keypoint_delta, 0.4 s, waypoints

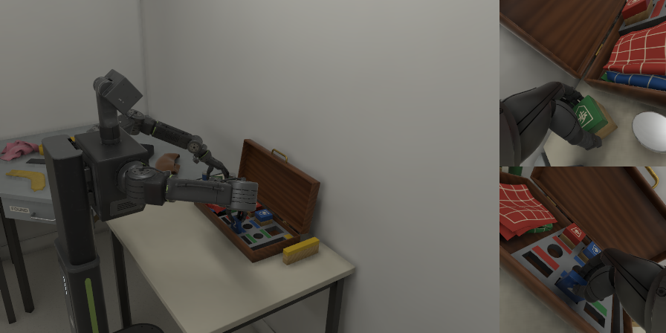R -40 972 1589, 4 100 3, 81 -5 58, 10, tips 13 29 104, 17 51 105, 3 52 104, -11 50 102, -23 50 92. L -137 994 1973, 0 100 0, -100 0 -5, 67, tips 13 0 104, 18 -79 105, 3 -80 105, -11 -80 102, -23 -80 90. Base. Camera 1048, 1 42 91, 100 -2 0

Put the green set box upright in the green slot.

R500511500508499506492500495t500514495i500491497m500498499r501497499l500500500 L501506500513500501485501500t500492500i500506500m500505500r500506500l500504502 B500500500
